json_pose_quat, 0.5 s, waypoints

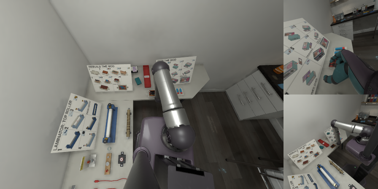R 563 -24 889, 81 10 -58, 12 -99 0, 33, tips 15 12 125, 15 77 126, 6 43 74, -10 41 66, -22 39 59. Base. Camera 5 165 1769, 44 7 -89, 16 -99 0
{"arm": {"position": [0.563, -0.024, 0.889], "rotation": [0.028, -0.888, -0.052, -0.456], "gripper": 0.033, "thumb": [0.015, 0.012, 0.125], "index": [0.015, 0.077, 0.126], "middle": [0.006, 0.043, 0.074], "ring": [-0.010, 0.041, 0.066], "little": [-0.022, 0.039, 0.059]}, "base": [0.000, 0.000, 0.000]}

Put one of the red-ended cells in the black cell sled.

{"arm": {"position": [0.556, -0.153, 0.882], "rotation": [0.027, -0.955, -0.104, -0.278], "gripper": 0.015, "thumb": [0.015, 0.022, 0.124], "index": [0.015, 0.063, 0.125], "little": [-0.021, 0.039, 0.059]}}
